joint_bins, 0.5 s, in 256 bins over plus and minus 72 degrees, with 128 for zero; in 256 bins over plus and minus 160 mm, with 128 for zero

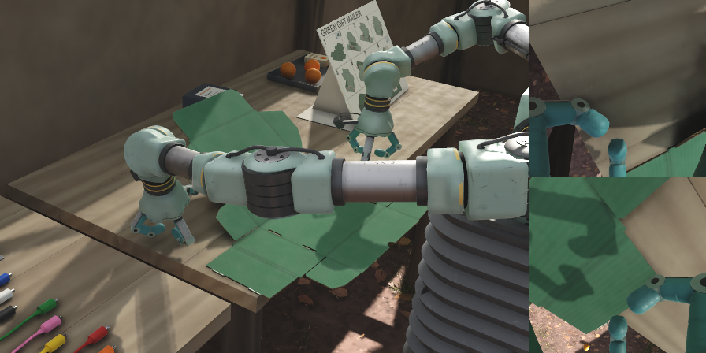R joints 98 46 -118 103 -111 79 -72, 487 -264 799, -1 1 -100, 26 -97 -1, 84, tips 0 -112 126, 17 10 108, -17 10 108. L joints 79 27 -87 40 -103 88 -93, 671 254 790, 8 -30 -95, 22 -92 31, 84, tips 0 112 126, 16 -9 108, -16 -10 108. Torso joints 297. Base. Camera -67 1107 1539, 46 -75 -48, -84 -55 5

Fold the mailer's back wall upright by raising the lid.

120 128 127 127 123 122 134 151 128 128 128 128 128 128 128 128 128 126 124 134 123 136 128 117 150 128 128 128 128 128 128 128 128 128 128 128 128 128
